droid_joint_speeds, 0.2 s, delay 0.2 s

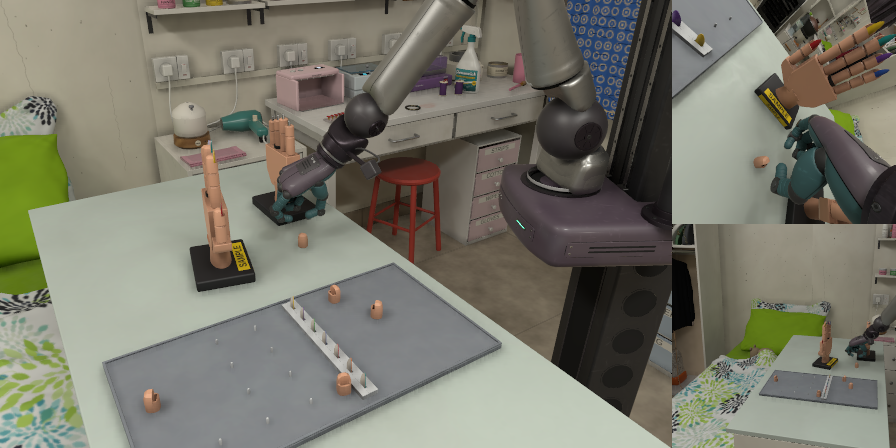R joints -8 28 -10 118 -34 -7 12, 546 -4 55, 11 -25 -96, 94 34 2, 13, tips 17 27 107, 17 66 108, 6 43 74, -10 40 66, -22 39 59. Torso joints 618. Base. Camera 503 921 528, -3 -89 -46, -100 3 0

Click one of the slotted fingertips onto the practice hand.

[-0.04, 0.11, -0.29, 0.19, -0.38, -0.90, -0.87, 0.87, 0.000, 0.000, 0.000, 0.000, 0.000, 0.000, 0.000, 0.000, 0.000, 0.000, 0.000, 0.000, 0.000, 0.000, 0.000, -0.001, 0.000, 0.000, 0.00]
